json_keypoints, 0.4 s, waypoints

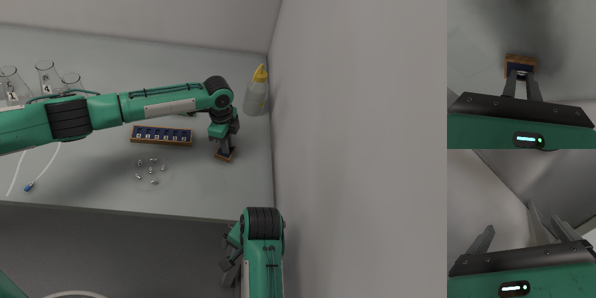R 509 -314 834, 0 0 -100, 0 100 0, 110. L 760 -78 854, 5 -25 -97, 98 21 0, 19. Camera 178 -368 1686, 54 28 -79, 58 -81 11
{"right": {"points": [508.7, -313.9, 954.1, 508.5, -378.8, 834.1, 508.5, -248.8, 834.2]}, "left": {"points": [754.0, -47.9, 970.2, 779.1, -74.3, 854.2, 741.0, -82.5, 854.4]}}

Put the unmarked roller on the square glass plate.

{"right": {"points": [508.9, -313.9, 954.1, 508.8, -378.8, 834.1, 508.8, -248.8, 834.1]}, "left": {"points": [752.8, -47.9, 992.9, 769.6, -75.8, 876.9, 750.1, -80.1, 876.9]}}
